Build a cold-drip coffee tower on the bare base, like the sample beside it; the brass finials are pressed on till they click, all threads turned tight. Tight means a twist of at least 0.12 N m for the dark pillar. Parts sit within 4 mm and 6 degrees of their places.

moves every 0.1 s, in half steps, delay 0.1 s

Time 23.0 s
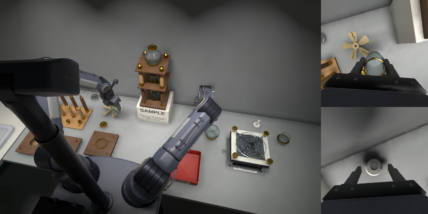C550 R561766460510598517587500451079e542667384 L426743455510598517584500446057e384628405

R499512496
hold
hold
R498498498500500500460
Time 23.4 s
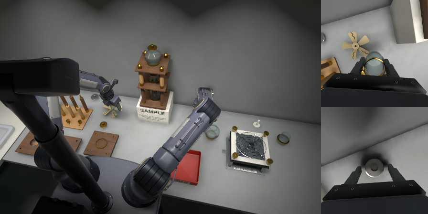C550 R561769460509598517587500452079e542670384 L426743455510598517584500446057e384628405

R498498498500500500460
R498498498502500500460
R498498498502500500460
R500498498500500500460
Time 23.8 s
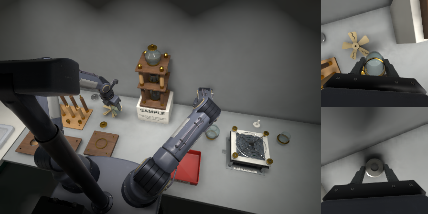C550 R561769460509598518588500452055e542669384 L426743455510598517584500446057e384628405

R500498498500500500490
R500498498500500500490
R500498498500500500490
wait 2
R498498498
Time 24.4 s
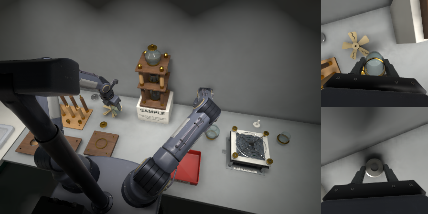C550 R561769460509598517587500452055e542669384 L426743455510598517584500446057e384628405

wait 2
R498478498
R497452497
R497420486
R492404471
R485408444
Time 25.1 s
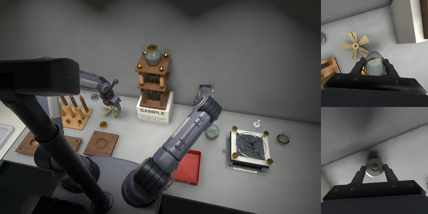C550 R561761459509598517588500452055e542663382 L426743455510598517584500446057e384628405

R480420418e503410432
R479430404e501412422
R477434405e495420421
R478440409e487428425
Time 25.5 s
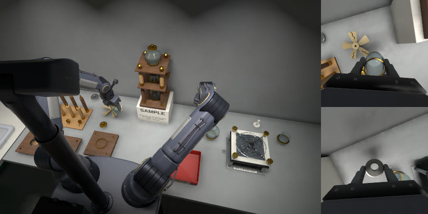C550 R558744445510598518588500452055e542644368 L426743455510598517584500446057e384628405

R478452413e485440432
R484468436e487460452
R491482459e493476471
R496492480e497490488
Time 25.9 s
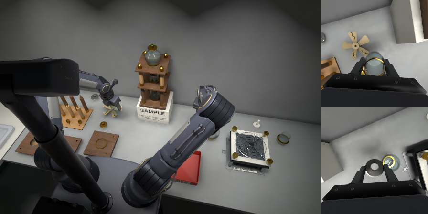C550 R554734428510598518587500452055e540631354 L426743455511598517584500446057e384628405

R496496493e500498498
Re500502502
hold
R500498498 B500501500
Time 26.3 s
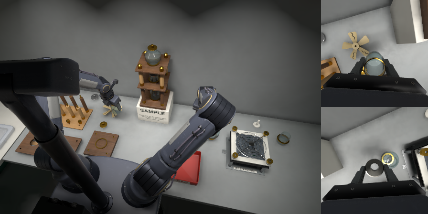C550 R553733425509598517588500452055e539629352 L426743455510598517584500446057e384628405

B496507500
B489518500
B480531500
B474542500
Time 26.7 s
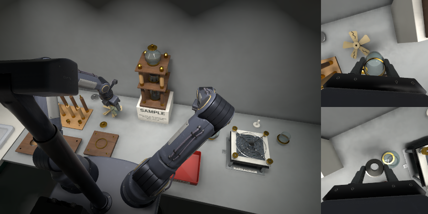C550 R551734425509598517588501452055e536629351 L424743454510598517584501446057e381628404

B470549500
B468553500
B467553500
B470547500
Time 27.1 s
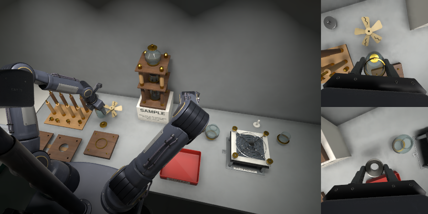C550 R529733417509598517588500452055e514629344 L401743446510598517584500446057e359628396

B476539501
B482529501
B490516500
hold
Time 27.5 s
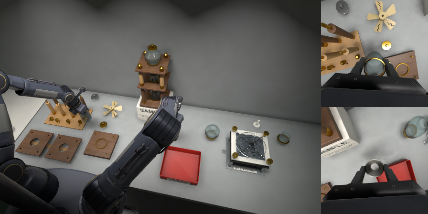C550 R509732411510598517588500452055e496629338 L382743440511598517584500446057e340628390

hold
hold
hold
hold
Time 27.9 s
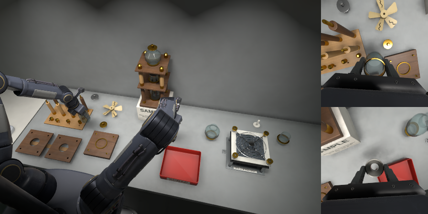C550 R509733410509598517588500452055e494629337 L382743439510598517584501446057e339628389

hold
hold
hold
L511504483500502500500
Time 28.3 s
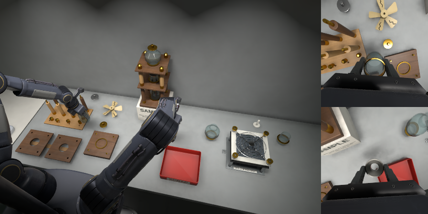C550 R508733410509598517588500452055e494629337 L381743439510598517584500446057e339628389

L525512464500504500500
L546520439500506500500
L558528421500508500500
L566532411500510500500
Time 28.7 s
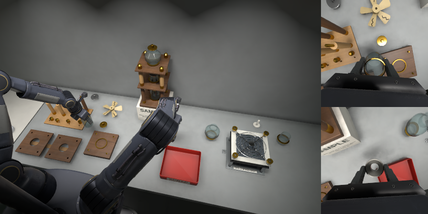C550 R508733410509598517588500452055e494629337 L388746431511598517582500443057e344627389

L566532411500510500500
L561528417498510498500
L553526427498508498500
L539520444500506500500
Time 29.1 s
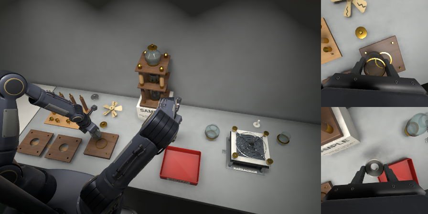C550 R509733410509598517588500452055e494629337 L402753413512598515578500438057e360626385

L523510464500504500500
L509504484
L501500496
L500498498
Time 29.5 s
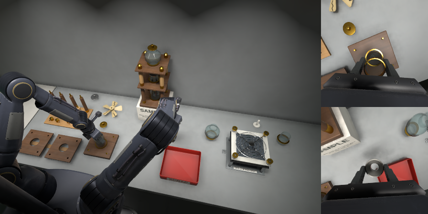C550 R509733410509598517588500452055e494629337 L406755407513598515577500436057e369627382

hold
hold
hold
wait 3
L498508500502500500500
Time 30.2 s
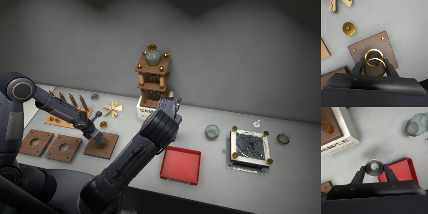C550 R509733410509598517588500452055e494629337 L407755407513598515577500436057e369627382

L498518500
L498520498
L496516499
L498512498
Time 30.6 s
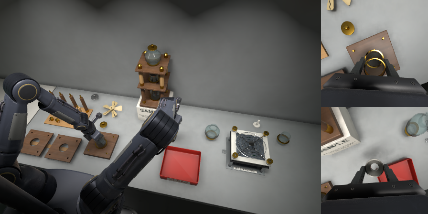C550 R509733410509598517588500452055e494629337 L407759407513598516577500436057e372629382

L498508498
hold
L498502498
hold
hold
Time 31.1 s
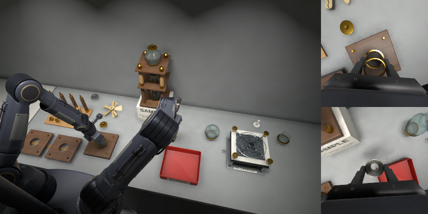C550 R508733410509598517588500452055e494629337 L407760407513598516577500436057e374630383

L498498498
hold
hold
hold
L498498498500500500519
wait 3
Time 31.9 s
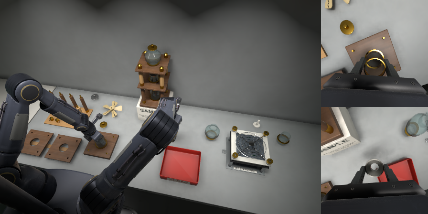C550 R509733410509598517588500452055e494629337 L407760407513598515577500436063e374630383

hold
hold
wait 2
R477498497500496500500 L498480498
R452500496500490500500 L498456498
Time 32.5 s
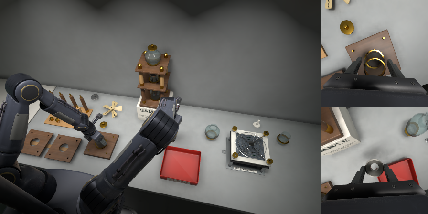C550 R508733410509598517588500452055e494629337 L406760407513598515577500436076e374630383

R420502497500482500500 L498422498
R397504496498476500500 L489402498500498500500
R383506497498472500500 L460408497496488501500
R378506496498470500500 L425430494492478500500
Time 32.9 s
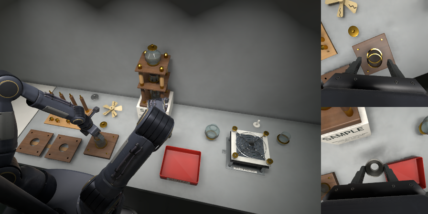C550 R491734409507598518593500464055e491627338 L405743407513598516578500437076e362622378

R380506496500472500500 L396460492490468500500
R382506496500472500500e479498527 L385480491490464500500
R384506495500472500500 L381488490490462502500
R385506497498474500500 L381488492490462502500
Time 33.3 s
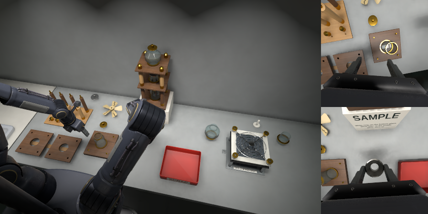C550 R467736409503598518599500484055e485625343 L384736406510599511590496456076e343615372

R383506497500472502500 L379488492489462505500
R382506496500472502500 L379488492489462505500
R384506495500472502500 L379488492491462504500
R384506495500472500500 L383486491493462504500
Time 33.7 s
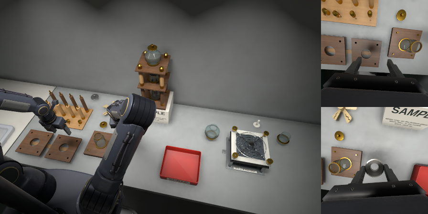C550 R443737408499598518600500504055e479625350 L360733404505600506598496483076e330612364

R382506496502472500500e454514549 L388488492493464506500
R384506495502474502500 L400488492493468506500
R395506497502476502500 L429492495495476505500
R405504497502476500500 L456494495497486503500
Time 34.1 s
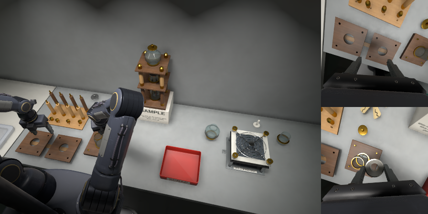C550 R419739407496598518597500523055e469628360 L338731402502600502600498507076e321611356

R432502497502482500500 L479496497498494502500
R456502497500490502500
R481500498500496502500
hold
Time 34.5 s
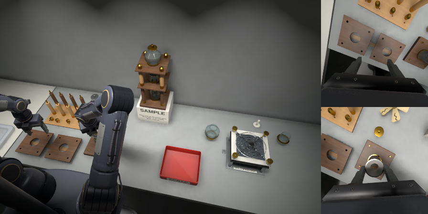C550 R406740407493598518594500533055e460630366 L333730402500600501599500512076e320611354

hold
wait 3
R503500497 L504500499
hold
R503498497
